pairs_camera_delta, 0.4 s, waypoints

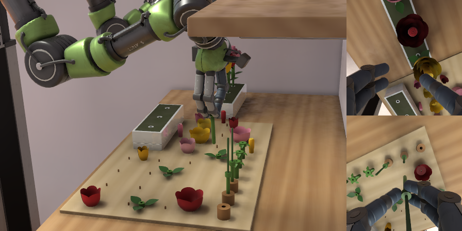R 85 -13 1044, 4 95 32, -55 29 -78, 5, tips 0 -12 146, 12 8 146, -12 12 147. L 136 -252 1653, 4 94 33, 69 21 -69, 43, tips 0 31 145, 12 -30 146, -12 -30 146. Base. Camera 546, -4 -95 -32

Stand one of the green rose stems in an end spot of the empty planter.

R: position x=-36 y=-62 z=+151 rotation rx=-0.3 ry=-1.7 rz=-0.3 grip=-3 thumb thumb_x=+0 thumb_y=+2 thumb_z=-1 index index_x=+0 index_y=+0 index_z=+0 middle middle_x=+0 middle_y=-3 middle_z=-1 | L: position x=+0 y=+0 z=+0 grip=+1 thumb thumb_x=+0 thumb_y=-1 thumb_z=+1 index index_x=+0 index_y=+0 index_z=+1 middle middle_x=+0 middle_y=+0 middle_z=+1 | base forward=+0 left=+0 turn_left=+0.0
